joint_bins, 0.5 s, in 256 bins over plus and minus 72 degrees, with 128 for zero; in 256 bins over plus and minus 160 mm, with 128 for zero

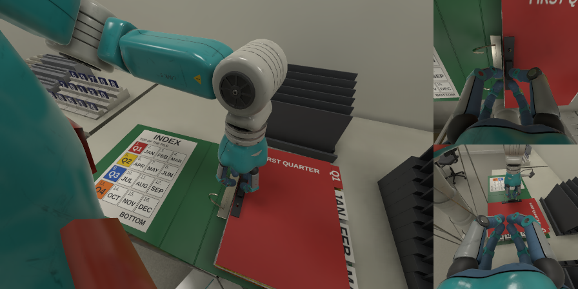R joints 23 29 -18 101 100 -90 69, 357 -111 982, -31 85 -42, 76 -5 -65, 9, tips 0 -11 124, 11 0 123, 0 11 123, -11 0 123. L joints 33 39 -65 119 -135 90 58, 297 159 809, 2 -4 -100, 95 -32 3, 18, tips 0 17 122, 16 0 122, 0 -15 122, -16 0 122. Torso joints 518. Base. Head 46 47. Camera 132 57 1112, 48 49 -73, 72 -70 0

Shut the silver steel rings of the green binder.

128 128 128 128 128 128 128 19 128 128 128 128 128 128 128 128 128 128 128 128 116 155 129 146 116 93 103 22 128 125 129 126 128 129 128 129 130 129 128 129 128 128 128 128 128 128
